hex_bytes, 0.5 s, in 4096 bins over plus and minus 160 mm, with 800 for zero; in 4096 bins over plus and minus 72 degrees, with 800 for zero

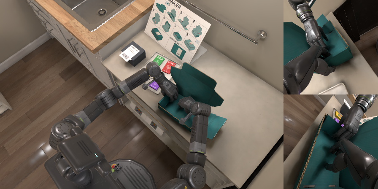R 149 1181 485, 11 99 2, -57 4 82, 44, tips 15 17 125, 21 74 125, 4 77 125, -12 78 121, -27 79 109. L 57 1174 565, 3 100 -3, -78 4 63, 20, tips 15 -29 124, 21 -64 125, 4 -65 125, -13 -64 122, -28 -64 109. Base. Camera 1979, -8 89 45, 100 9 0

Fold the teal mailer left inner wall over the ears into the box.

7FE80380280080080081980080080080783080A8008008008008008008008008007FE8517EC800800800FFF81F6F97747FB8AC7C380C8707DC8028447E880C81F800800800800
